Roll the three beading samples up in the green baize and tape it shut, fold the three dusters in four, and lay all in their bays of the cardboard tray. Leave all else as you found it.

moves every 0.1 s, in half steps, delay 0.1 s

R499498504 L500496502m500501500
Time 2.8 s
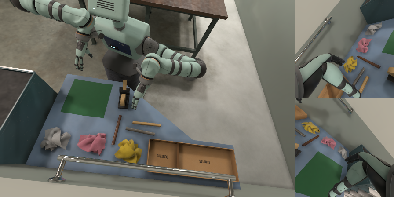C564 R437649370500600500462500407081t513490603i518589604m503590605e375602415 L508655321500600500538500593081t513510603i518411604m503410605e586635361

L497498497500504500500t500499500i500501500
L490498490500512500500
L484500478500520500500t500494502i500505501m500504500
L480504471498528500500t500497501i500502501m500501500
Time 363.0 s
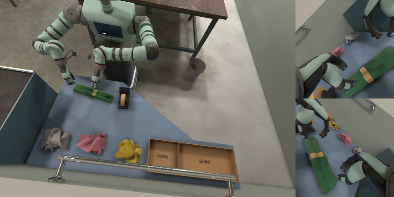C564 R406691366514599502514500401014t513526604i518553605m503553605e344683427 L443691361493600493519508598040t513487604i518434605m504434605e524634385

hold
R506494493499492504500t500499500i500501500m500501500 L506488501
R510488482499484506500t500498500i500502500m500502500 L508478500498502502500
R515484471496478507500 L515468497497504503500
R518482463496474507500t500498500i500502500m500502500 L520462494499504504500
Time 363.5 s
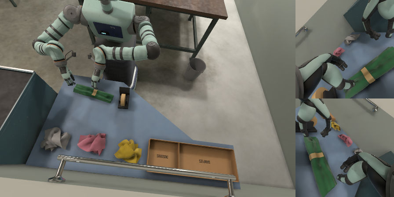C564 R407690364512599502520500402016t512525604i518554605m503554605e345682425 L444689361493599492519509598040t513487604i518434605m504434605e526633385

R520482464496472507500 L522464495500506502500
R518484463496472509500t500498500i500502500m500502500 L526466495498506502500
R517486463496470509500i500501500 L528468494497504503500
R518490463494470509500t500498500i500501500 L528470492499504504500
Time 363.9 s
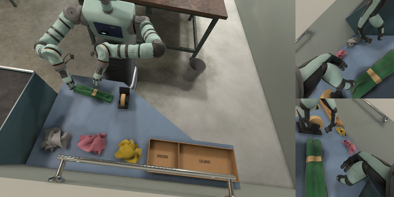C564 R411687355505600502540500409020t512523604i518556605m503556605e351680418 L449682359490599491523511597040t513487604i518434605m504434605e533630388

R518494465492472508500e541506474 L531474490500506502500
R516496465492472507500t500498500i500501500m500501500 L533478489499508504500m500501500
R516498465492472507500 L537480490499508504500
R516498467490472506500i500502500m500501500 L539478488499508504500t500499500m499500500
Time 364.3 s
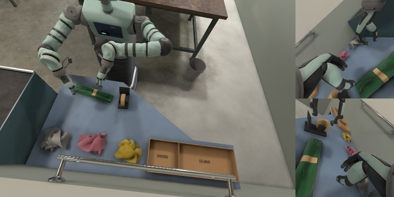C564 R414686346499600499560500420023t512522604i518557605m503557605e359680412 L455676357487599491527512595040t513487604i518434605m504434605e542630391

R515498469488472506500 L543480489499510504500i500501500m500501500e544504524
R516498467488472506500t501499500m501501500 L546482488499510504500i500500501m500500501e545502528
R516502467490472508500 L549482484499508504500i500501500m500501500
R515502469490472508500t500498500i500501500m500502500 L551482485499508504500i500500501
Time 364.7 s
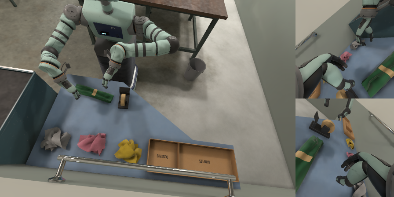C564 R417687337495599491577498436025t512521604i518559605m503558605e366679408 L465673353484598492534514593038t513486604i518435605m503435605e553630397

R513506468490472506500 L554486486499510504500i500501500
R513504468488472506500i500501500 L557486482499510504500
R513508468488472506500m500501500 L562490481499508504500t500499500
R513508470490474506500t500499500i500501500 L559492482499508504500i500501500
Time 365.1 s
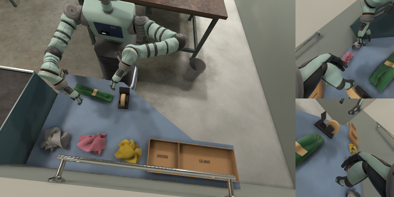C564 R421688329493598482589498455028t513519604i518559605m503560605e373676404 L477670349480598492540516590038t513486604i518435606m503436605e563631405

R509506477492478507500 L548494486499506504500
R505504487493484505500 L533494491500504502500
R501502496 L515496497
L502496500500502500500
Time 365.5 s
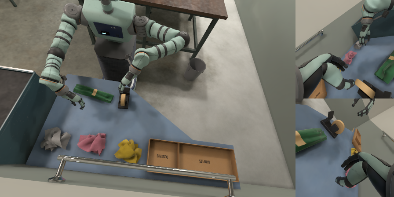C564 R423691323492597476596500471029t512518604i518560605m503560605e379674402 L488669345477597493544517588036t513485604i518436606m503436605e570632412

R500496502
L499498504
R499496504
hold
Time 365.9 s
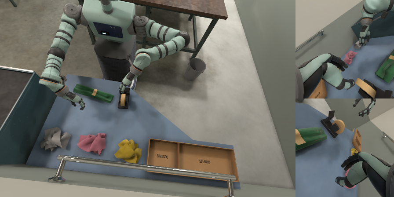C564 R423691323492597475596500471030t512518604i518560605m503560605e380673402 L489669345476597493545517588036t513485604i518436606m503436605e570632412

B503505500
B508514500
B514524500
B520533501
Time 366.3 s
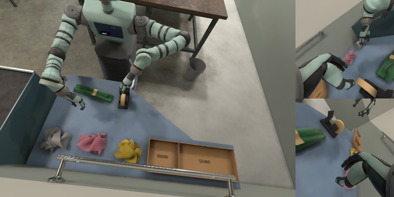C564 R424690321493596475596499471030t512518604i518560605m503560605e382674400 L490668344477597493545517588036t513485604i518436606m503436605e573632410

B524541501
B528547501
B531551501
B532554501
